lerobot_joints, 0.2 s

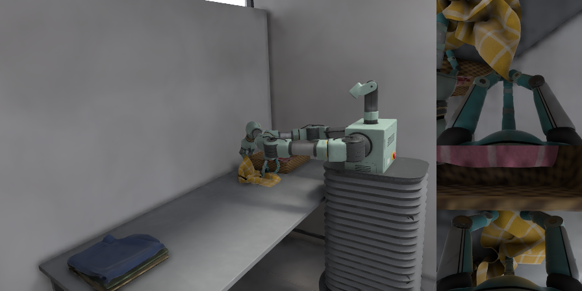R joints 83 6 -82 41 -135 109 29, 657 -96 804, 0 0 -100, -87 50 0, 90, tips 0 -30 146, 26 15 147, -86 49 137. L joints 88 16 -75 61 -131 77 94, 750 55 949, 54 -28 -80, 36 93 -9, 0, tips 0 7 148, 5 -7 148, -5 -6 148. Torso joints 268. Base. Camera -371 1634 1492, 63 -74 -24, -78 -63 -8
{"right_j1.pos": 82.8, "right_j2.pos": 6.2, "right_j3.pos": -81.6, "right_j4.pos": 40.7, "right_j5.pos": -135.4, "right_j6.pos": 108.6, "right_j7.pos": 28.9, "right_grip.pos": 63, "right_thumb_x.pos": 0.0, "right_thumb_y.pos": -30.1, "right_thumb_z.pos": 146.5, "right_index_x.pos": 26.0, "right_index_y.pos": 15.0, "right_index_z.pos": 146.6, "right_middle_x.pos": -85.6, "right_middle_y.pos": 49.2, "right_middle_z.pos": 137.1, "left_j1.pos": 88.3, "left_j2.pos": 16.1, "left_j3.pos": -75.4, "left_j4.pos": 61.0, "left_j5.pos": -131.1, "left_j6.pos": 77.4, "left_j7.pos": 93.9, "left_grip.pos": 0, "left_thumb_x.pos": 0.0, "left_thumb_y.pos": 6.8, "left_thumb_z.pos": 147.7, "left_index_x.pos": 5.1, "left_index_y.pos": -7.2, "left_index_z.pos": 147.6, "left_middle_x.pos": -5.4, "left_middle_y.pos": -5.9, "left_middle_z.pos": 147.7, "t1.pos": 268.3, "forward.pos": 0.0, "left.pos": 0.0, "turn_left.pos": 0.0}

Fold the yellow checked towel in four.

{"right_j1.pos": 82.0, "right_j2.pos": 5.9, "right_j3.pos": -81.5, "right_j4.pos": 39.9, "right_j5.pos": -135.5, "right_j6.pos": 107.5, "right_j7.pos": 28.9, "right_grip.pos": 63, "right_thumb_x.pos": 0.0, "right_thumb_y.pos": -30.1, "right_thumb_z.pos": 146.5, "right_index_x.pos": 26.1, "right_index_y.pos": 15.0, "right_index_z.pos": 146.6, "right_middle_x.pos": -85.5, "right_middle_y.pos": 49.3, "right_middle_z.pos": 137.1, "left_j1.pos": 88.3, "left_j2.pos": 16.0, "left_j3.pos": -75.4, "left_j4.pos": 61.0, "left_j5.pos": -131.1, "left_j6.pos": 77.3, "left_j7.pos": 93.9, "left_grip.pos": 38, "left_thumb_x.pos": 0.0, "left_thumb_y.pos": -29.1, "left_thumb_z.pos": 119.3, "left_index_x.pos": -33.4, "left_index_y.pos": 19.0, "left_index_z.pos": 104.3, "left_middle_x.pos": 32.8, "left_middle_y.pos": 19.3, "left_middle_z.pos": 104.4, "t1.pos": 268.2, "forward.pos": 0.0, "left.pos": -0.1, "turn_left.pos": 0.0}
